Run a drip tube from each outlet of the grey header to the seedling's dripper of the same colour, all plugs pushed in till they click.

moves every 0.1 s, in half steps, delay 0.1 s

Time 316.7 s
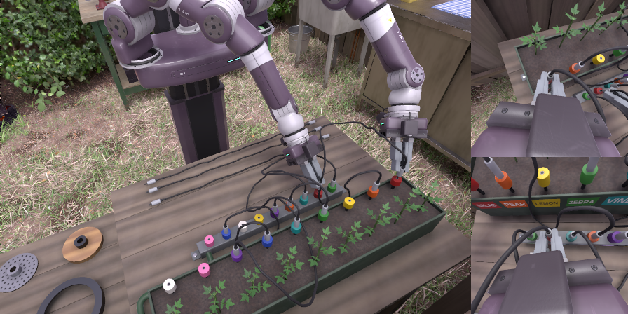C545 R548660376538574444418500443011e488561424 L598641370494573432400500509011e562554444

R499506501 L499502501
R499508501 L499504501
R499508501 L499506501
R497510500 L497510500
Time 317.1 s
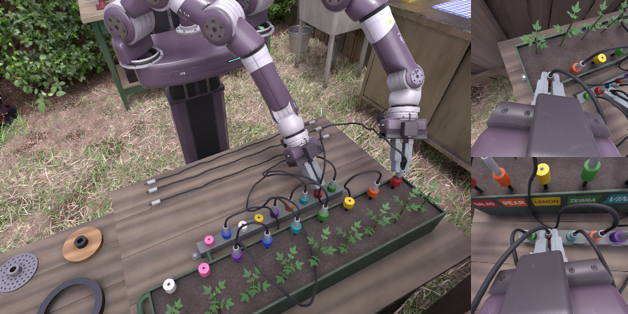C545 R548662376538573444418500443011e488563424 L598642370493573432400500509011e562555444

R497516500 L499514501
R497522500 L499520501
R497528500 L499528501503500500500
R497532500 L499532501
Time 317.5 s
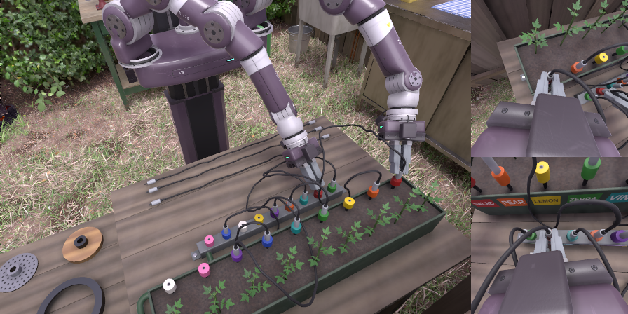C545 R548663376539572443418500443011e488565424 L598644370494572431400501509011e563558444

R497538500507498505500 L497538500
R497540500 L497540500508500500500
R497540500 L497538500
hold
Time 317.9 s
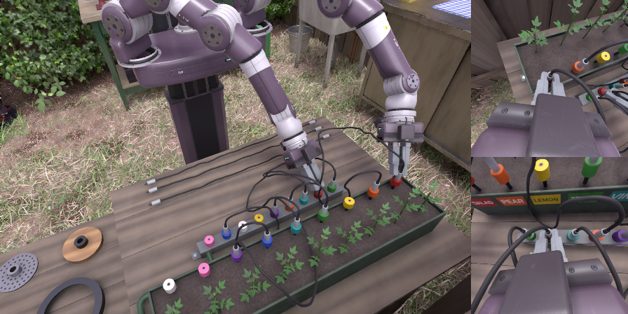C545 R548664376540571442418500443011e488567424 L598645370495572430400502509011e563559444

hold
hold
R497532500 L499534501
R497526500 L499526501
R497516500 L499516501
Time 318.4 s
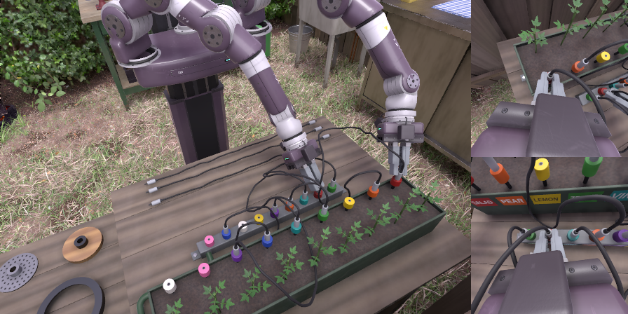C545 R548664376540572443418500443011e488567424 L598645370494572431400501509011e563559444

R497508500504500504500 L499506501505500503500
R497502500 L499498501
R497500500
hold
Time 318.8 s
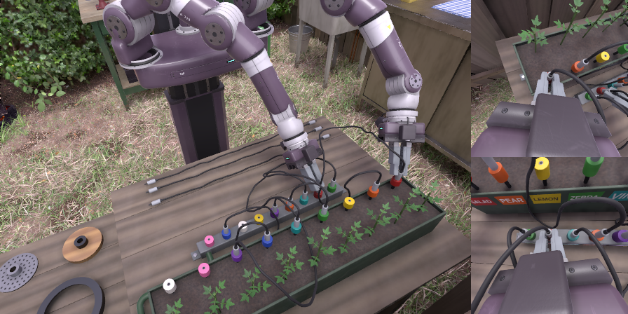C545 R548664376538573444418499443011e488565424 L598645370493573432400499510011e563557444

hold
R497500500500500500511 L499498501501498499511
hold
hold
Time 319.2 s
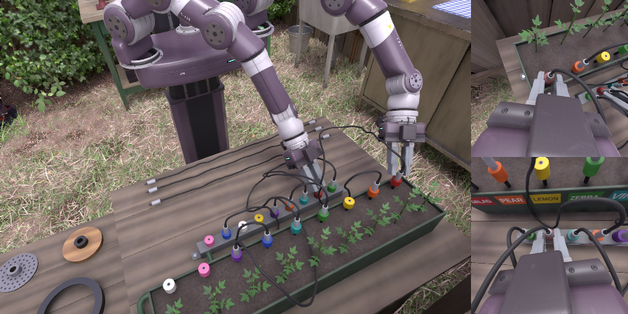C545 R548664376538574444418499443022e488565424 L598645370494573432400500509022e562557444

hold
R494492505 L495490507499502499500
R488480514500498500500 L498480515
R483458523500496506500 L500466527500502494500
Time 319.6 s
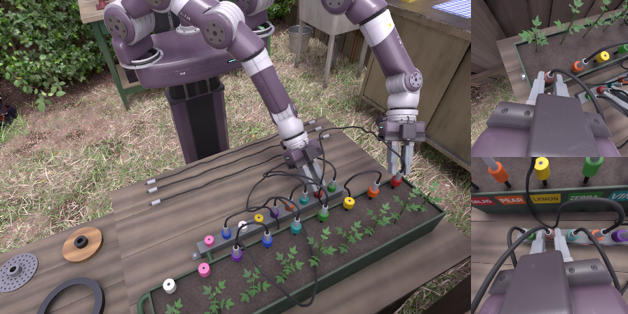C545 R548662377539574444418499442022e487563425 L598643371494573432400500510022e562555445

R477434531501490513500 L501452537502506485500
R474416531499486520503 L502444536503510476503
R477408526498482528503 L503444530503514470500
R476408519500480533500 L501450526505514466500
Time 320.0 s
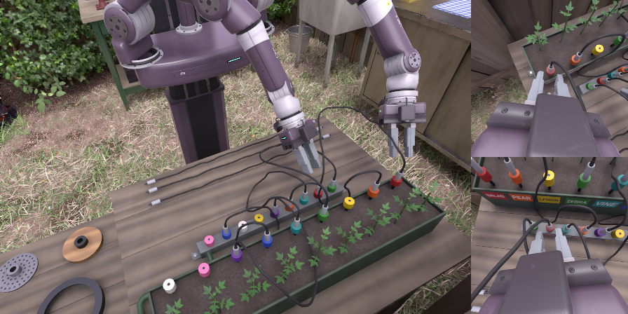C545 R543646383534578447425488434025e486543427 L599632379501574433403516516025e559543450

R468412512500480533500 L499456525508512464500
R451420509500480533500e497448500 L493462531510510464500e458462525
R429432505501480534500 L484468539513510467500
R411448502501482534503 L476476548516508467503
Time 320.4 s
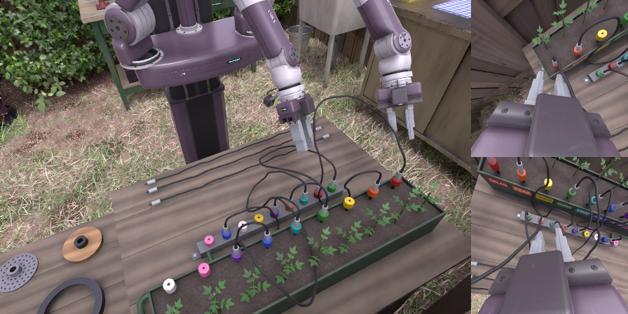C545 R534629385522585452442472424025e481524428 L598624385516577438412539526025e549534455

R401464500501482534500 L473484554519506467500
R395480497502484536500 L472494555521506470500
R394488496505484536500 L473498557526506472500
R393494494505484536500 L471502558528504475500
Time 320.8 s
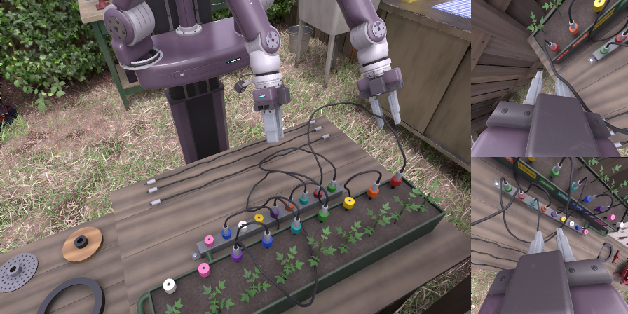C545 R512623385506589455461461417028e473514427 L593622397532580449424554537028e539527461

R390498494505484536500 L470504559530504476500
R388504495508484536503 L467504559531504478503
R390506494508486536500 L467506559534504481503
R390510494508486536500 L469512558535504482500
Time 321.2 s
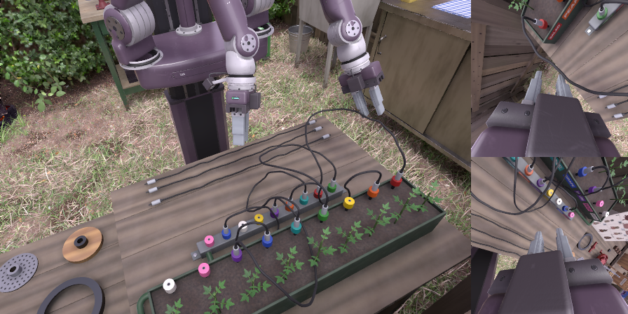C545 R490623383489591459482458411031e468510424 L587623410544583467434555551031e534520461

R393516494508484536500 L470518559536504484500
R394522496509484534500 L470522559538504485500
R397528496509486534500 L470528556536504486500
R398536497511486536500 L470536556536504489500
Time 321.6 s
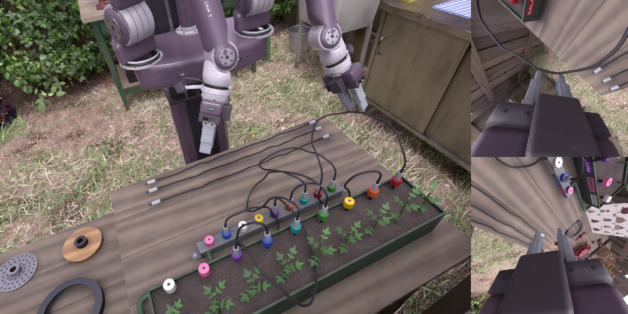C545 R467628382471588463503463407031e465512418 L580628422553584487442547567031e532518455

R404544498512484535500 L472544555536506489500
R409552498514484533500 L475552552536506489500
R415560498512484532500 L476558548537506491500
R421566499512484532500 L478564544537508491500
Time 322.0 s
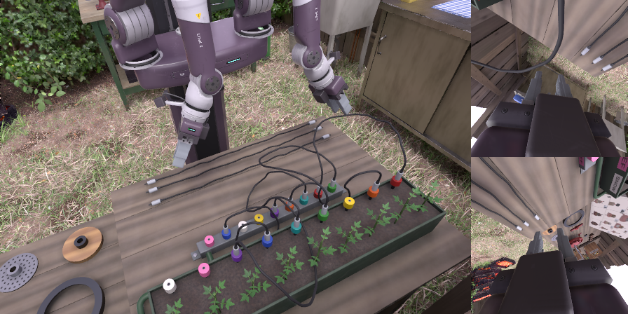C545 R448639381454582467522475406031e467523408 L575640433559580508448530580031e532527445

R429572499512484532500 L481570541536510492500
R436576501512484532500e536602438 L484574539534510493500e497548470
R445578501512484532500 L485576535534508493500e497594443
R455578503511484528500 L487576528530508495500
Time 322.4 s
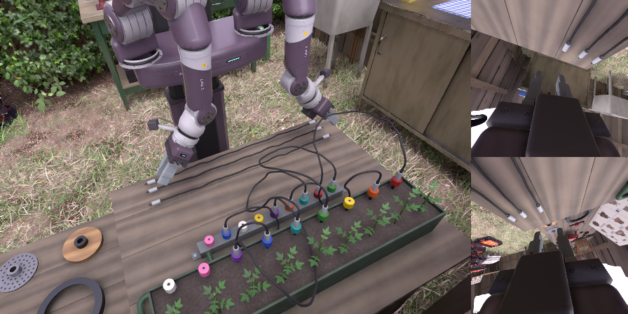C545 R435655381439573469537492407031e473544396 L572656441564573525455510589031e531545433

R466570501509488519500 L489568521521508497500
R476550503505492512500 L491548516511504498500
R483530505 L494530511504502499500
R491514502 L497514505
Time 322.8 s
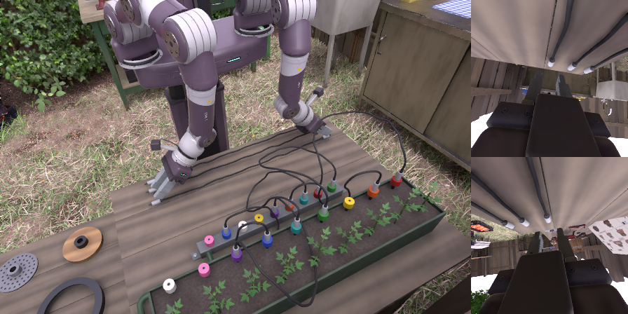C545 R429667381434568468543500410031e473559393 L570667444567568531458500591031e530559428

R497506503
hold
hold
R500498500
hold
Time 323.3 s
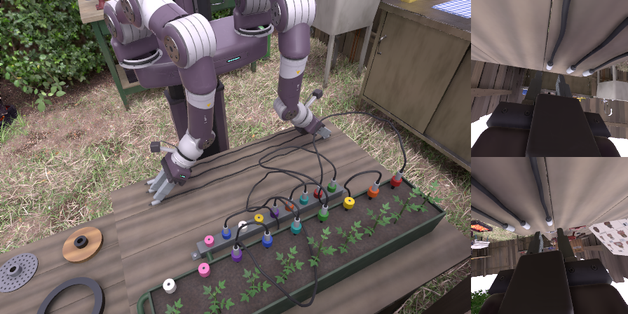C545 R429668381434568468543500410031e473560393 L570668444566568530458501591031e530560428

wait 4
R501500501 L500500500
hold
hold
hold
R490512495500502500491 L511508503500500500491
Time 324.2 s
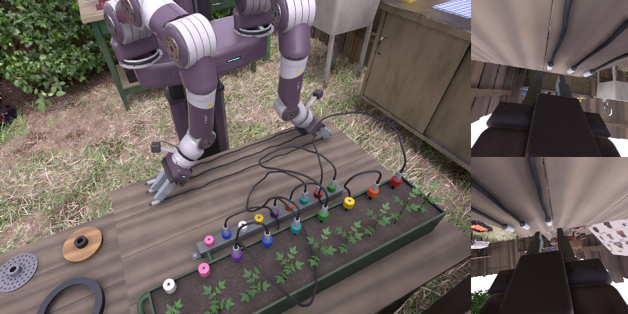C545 R429668381434568468543500410031e473560393 L570668444566568530458501591031e530560428

R484526491500504500500 L518520505500498500500
R485528492 L515526505
R492524497 L507524502
R497518500 L500516503
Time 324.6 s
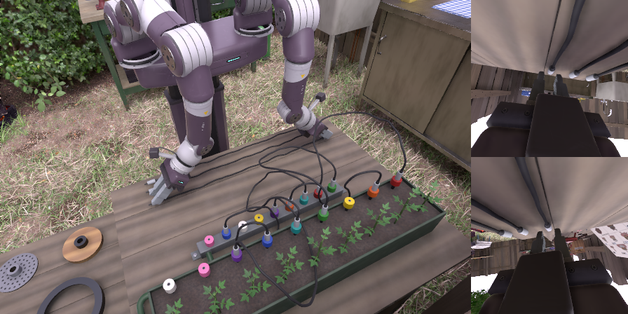C545 R427673379433568470541500409022e471566391 L573673444566568531457500590022e533565429

R500512503 L498510504
hold
L499502501
hold
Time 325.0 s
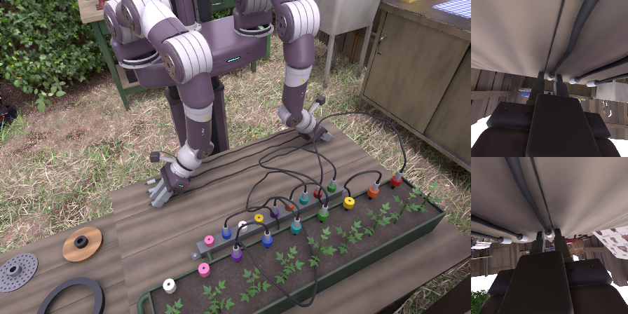C545 R427675379433568469542500409022e471567391 L573675444566568531457501590022e533567429

R499500501500500500478 L499502501501500501478
hold
hold
hold
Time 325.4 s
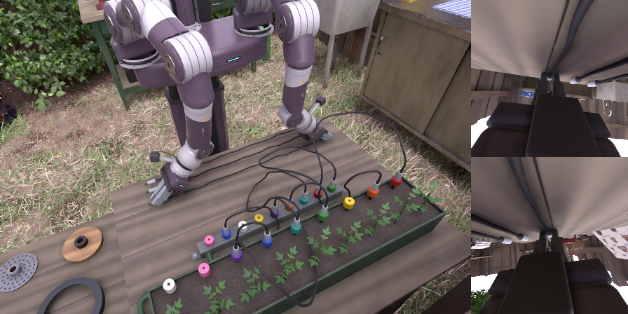C545 R427675379433568469542500409011e471567391 L574675444566568531457500590011e533567428

hold
hold
R501486501500500497500 L496486504499500501500
R504468502497502494500 L494468503496498501500
R508440506495504488500 L492440497487496501500
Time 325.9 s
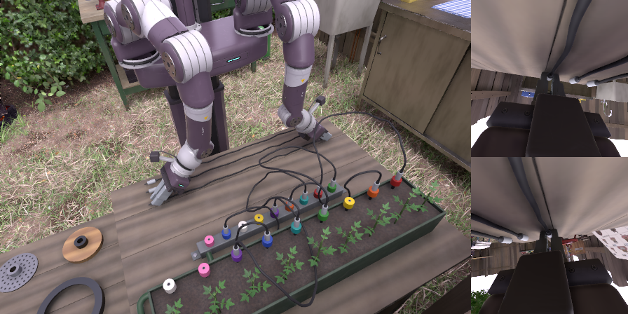C545 R427673379434569469541499409011e471564391 L573673444566569530457501590011e533563429

R512418508492506483500 L485420495479494503500
R515408511493508477500 L482408495473492506500
R516404509490510474500 L482406492468490507500
R518402508490510471500e466378528 L482404489467490505500
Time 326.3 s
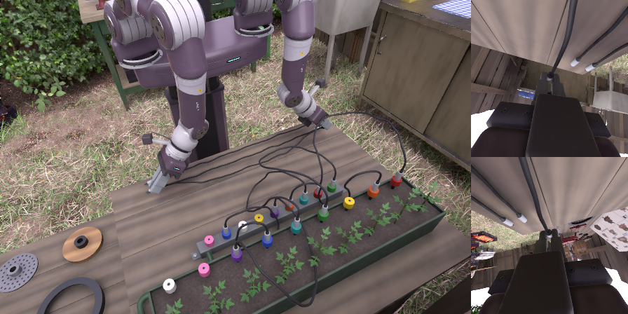C545 R430656380443576468536488408011e466540395 L570656442563575520453515587011e531540437

R519404507490508471500 L482404486466490507500
R524404503492508470500 L483406481464490508500
R528406502492508470500 L484410474467492508500
R536410495490508468500 L491412460467492508500
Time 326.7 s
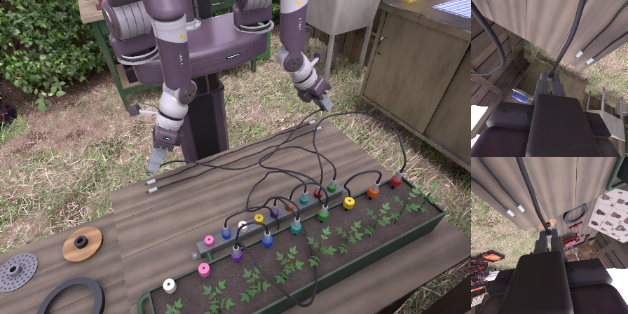C545 R436635381460585465526474407011e456514405 L566635438558582504447535577011e526518451

R540418485492508470500 L496420445466494509500
R547430474493506468500 L501432426465494512500
R554444465493506468500 L509446414465494512500
R556460458495506467500 L515460403465496512500
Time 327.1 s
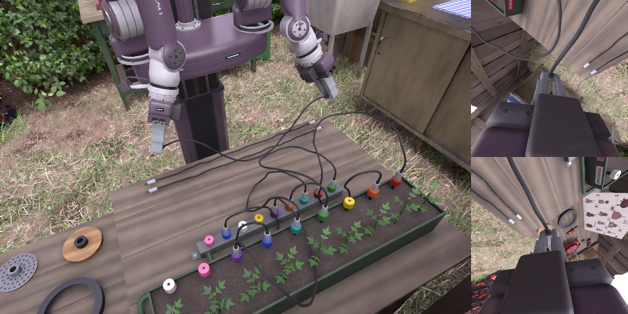C545 R445619377478590462514464408011e447499416 L566619425552584485440548564011e523507460

R559472455495504467500 L518472398467496514500
R558482454498504467500 L518482398467496517500
R556488455498504467500 L518488398467498517500
R559492455499504466500 L517494396466498519500
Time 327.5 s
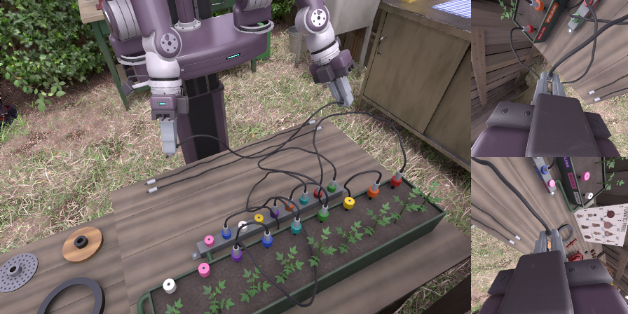C545 R458614367498592460501460408011e443499416 L570614403543584466432555549011e526510458

R562494458502504466500 L515496397468498521500
R566498460503506468500 L513496397470496524500
R571498463503506468500 L510498397473496527500
R580502469505506466500 L500502401476496527500
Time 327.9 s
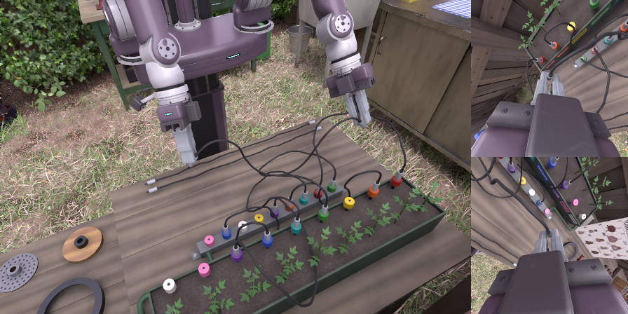C545 R472614358518590461487463408011e443504414 L573613381530580449422552535011e533518450

R588508478507506466500 L487506407477496529500
R588520491509506468500 L476516422481494530500
R585536502509508468500 L468526440484492533500
R572558508512508468500e510546499 L467536457487492533500e513550475
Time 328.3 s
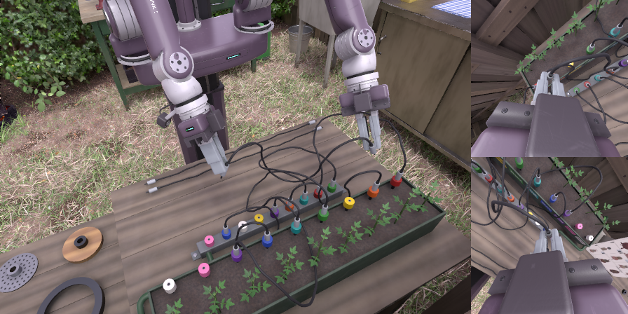C545 R491618354537586464475472407011e447515411 L570616362515577439411538525011e537525441

R553576511513508470500 L470544473490490533500
R538588506513510470500 L477550483493488534500
R527594506514510471500 L482552489494488535500
R517594507513510475500 L486552494496488531500
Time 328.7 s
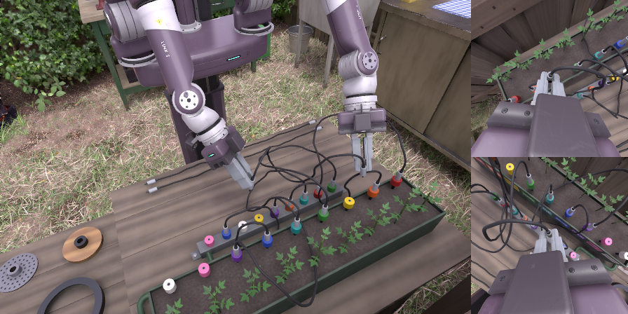C545 R502634355553579469464489408011e450534405 L565626355501575434403516516011e541535436

R511588506510510481500 L489550497497488524500
R505576506505506488500 L492542500499492514500
R501562504502504493500 L494532503500498506500
R500542506 L497520503500500503500
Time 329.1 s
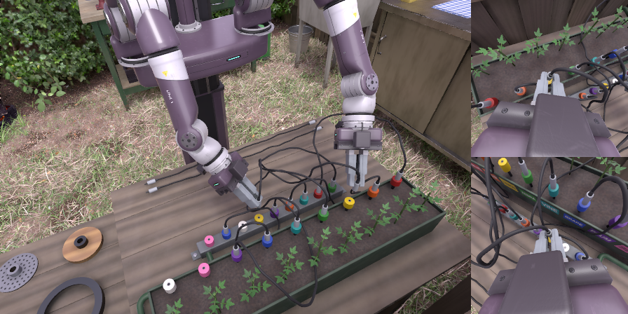C545 R505652355561574471458499409011e452550401 L563636354494573432400501509011e543543434

R497524505 L499510501
hold
hold
R498500504
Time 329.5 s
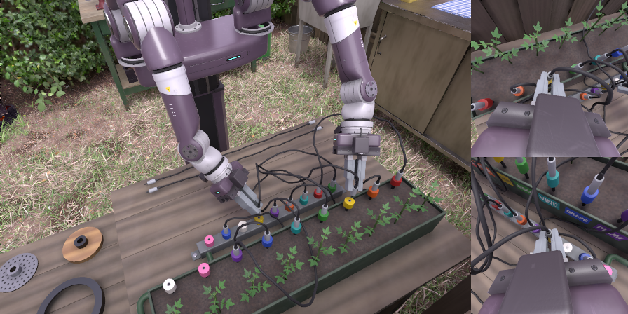C545 R505657355561573471457499410011e452553401 L563638354494573432400500509011e543544433

hold
hold
hold
R494502505 L497502503
R490504509 L496504501
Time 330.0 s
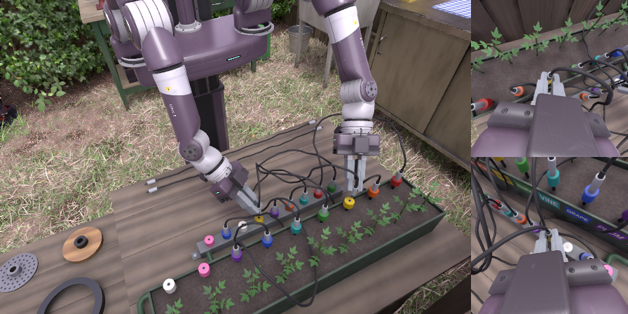C545 R504657356561574471457499410011e452553401 L563639354494573432400500510011e543545433

R487506509 L496506501
R487508509 L497506500
R493510507 L497506500
R501508501 L497504500
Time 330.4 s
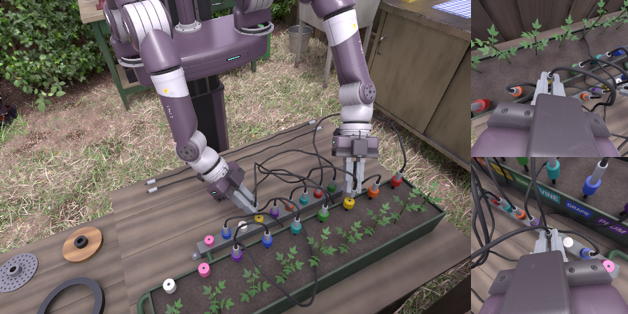C545 R502659358561573471457500410011e451554402 L563640354494573432400500510011e543546433

R507504496 L499502501
R510500496 L499502501
R509498498
R507498499 L498500504
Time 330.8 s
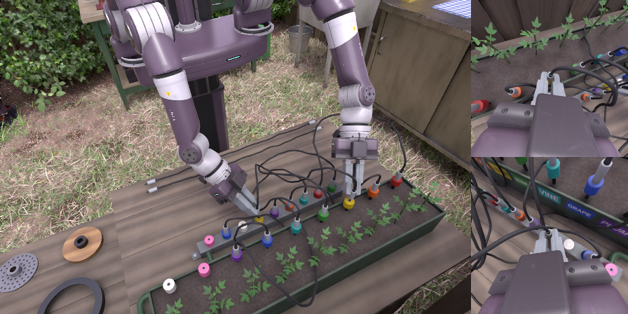C545 R504660356561574471457499410011e452556401 L563641353494573432400500509011e543547433

R504498499 L498498504
hold
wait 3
L499500501
R497500503 L497502500
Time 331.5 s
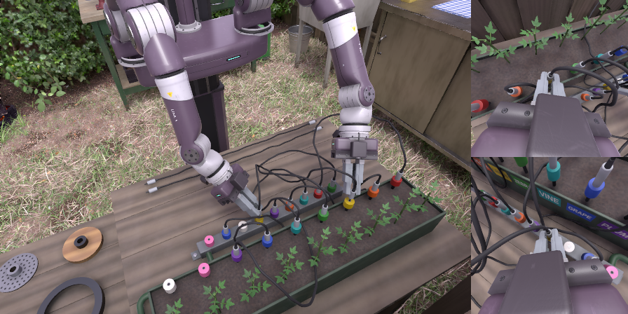C545 R505660356561574471457499410011e453556401 L563641354494573432400500509011e543547433

R497504503 L499504501
R499508501 L499508501
R500512500 L499512501
R501514501 L499514501
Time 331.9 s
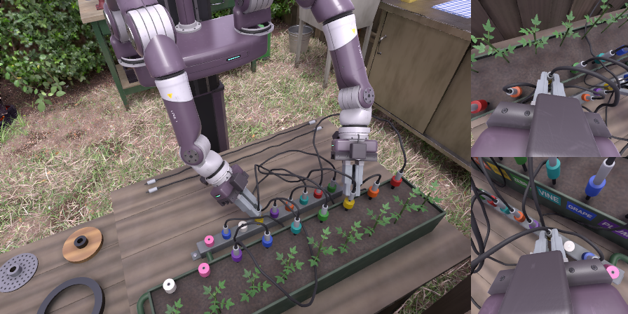C545 R504661356561573471457499410011e453557400 L563643354494573432400500510011e543549432

R501520501501500501500 L499522501
R501526501 L499530501
R501530501 L499534501506500500500
R501534501505500506500 L497540500
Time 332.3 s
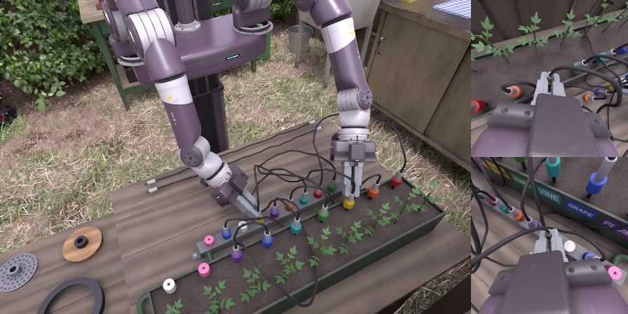C545 R504662356562572470457499410011e453560400 L563644354494572430400501510011e544551432

R501538501 L497542500
R501538501 L497540500
L499536501
hold
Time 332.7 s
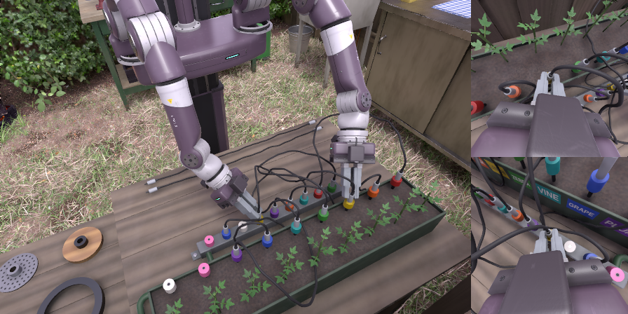C545 R505663356563572470457499410011e453561399 L563645354494571430400501510011e544553432

hold
R500530503
R500524503 L499526501
R500514503504500507500 L499518501
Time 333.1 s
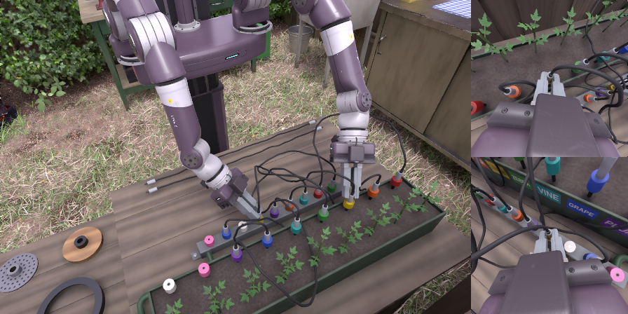C545 R505663356563572470457499410011e453561399 L563645354494572431400501510011e544552432

R500506503 L499508501506498500500
R500500503503500503500 L499500501
R500498503 L499498501
hold
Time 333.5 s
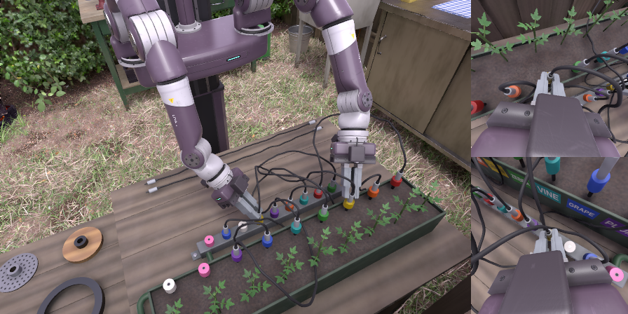C545 R505663356561574471457500410011e453559400 L563645354494573432400500509011e544550432

L499498501500500500500
hold
R498498504500500500511 L499498501500500500511
hold
hold
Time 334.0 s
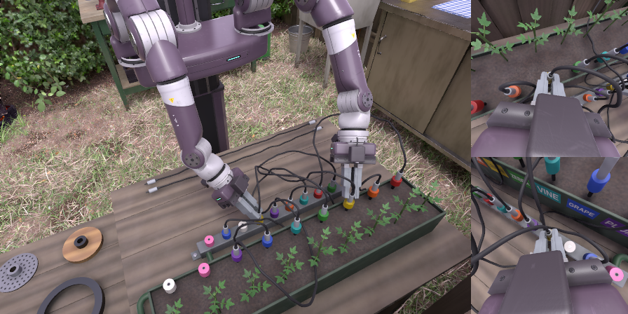C545 R505663356561574471457500410022e453559400 L563645353494573432400500509022e543550432

R499500501
R499498501
R491486505500498500500 L500490508
R481472509499498501500 L500476518500502497500
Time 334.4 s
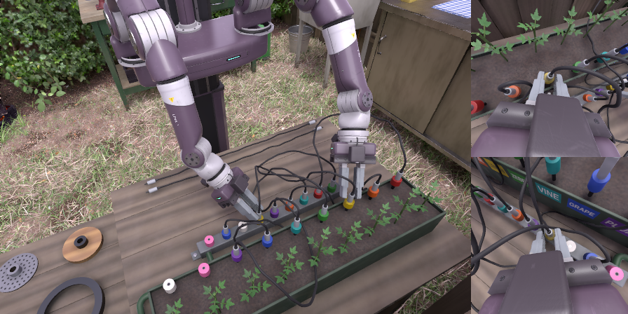C545 R504662356561574471458500409022e452557400 L563644354494573432400500509022e543549432

R472452514497496508500 L501460531502506490500
R467434517495494515500 L502450538504508483500
R468424515493490522500 L505448536507512475500
R471422513490488528503 L505452530509514471503
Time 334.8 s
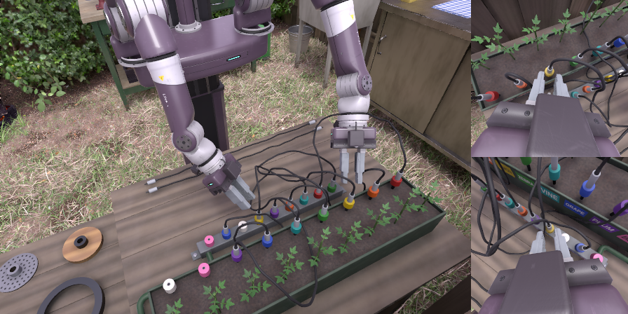C545 R498649359555579471462492408022e449542405 L564635361499576434402512515022e541538438

R474420510490488531500 L504458526512514468500
R474420510491488532500 L506460527513514467504
R467426514493488531500 L505464539514512468500
R456436520493490531500 L504470555517510468503
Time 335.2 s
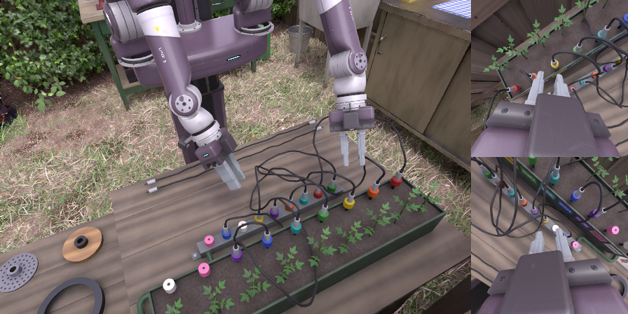C545 R492633361539587469474478406025e449523411 L565626367511580441409532526026e536529442

R445448528493490534500 L500476572520510469500
R435462532495490534503 L500484584521508470500
R429478534495492534500 L501492591523506471500
R429490534495492534500 L501498594527506473500
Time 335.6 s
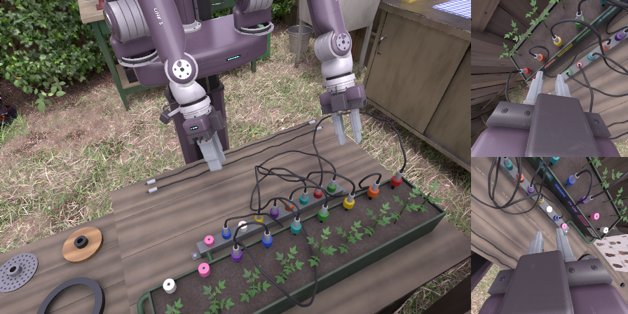C545 R478624368519592467487469406028e447510416 L565622384526584452420547538027e529521451

R429496534498492534500 L500502596530506476503
R429500534500492535500 L500504596531506478500
R429506534500492535500 L501508594532506479500e490476509
R429510534501492534500 L499510595532506479500
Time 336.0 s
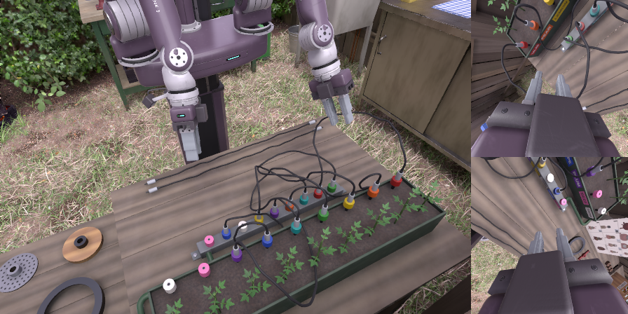C545 R463624375499594466501466406028e446506419 L565623404539587469430549552030e526516456

R429518534501492534500 L499516595532506482500
R430524536501492534500e504510502 L501524594533506483500e502498487
R433530533504494534500 L499530589535506485500
R438538529504494534500e531532472 L500538584535506485500e501508486
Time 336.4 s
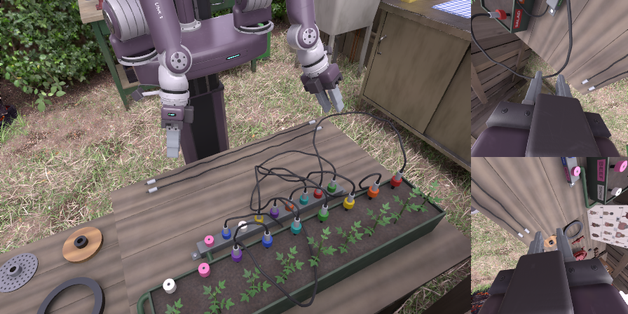C545 R448628382478592467515470406028e448509418 L565628424549587488439543566030e525515455

R442548528505492533500 L501548579536508486500e506538471
R446554527505492533500 L500554575536508486500e511546455
R449558524505492533500 L499558568535508488500
R453562523507490532500 L499560562534508491500
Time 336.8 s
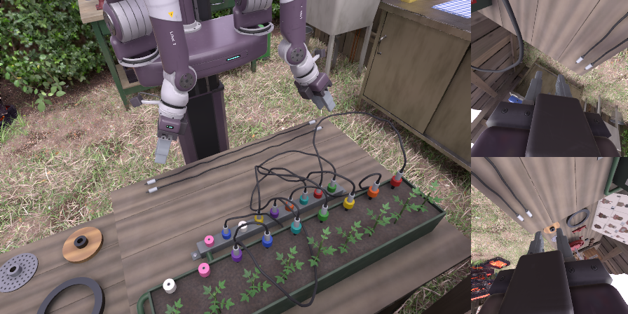C545 R437640387457585469527479406028e456522412 L566640439557582507447530579030e527525448

R458568522507490532500 L498566555534508491500
R464570519507490532500 L499570550534510491500
R467570517507490529500 L499570544533510492500
R472570514507490526500 L501568537530510492500
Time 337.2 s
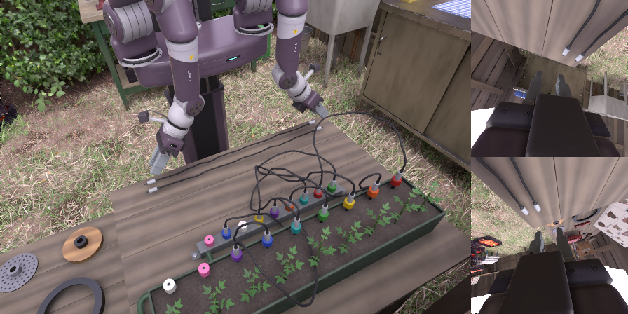C545 R428655391441575469538492408028e465543406 L566656450563574524454511588030e529544437

R477564513506492522500 L500562530524508494500
R482552510503494516500 L497552524516506497500
R490534507 L498534515507504499500
R496520504 L497518508
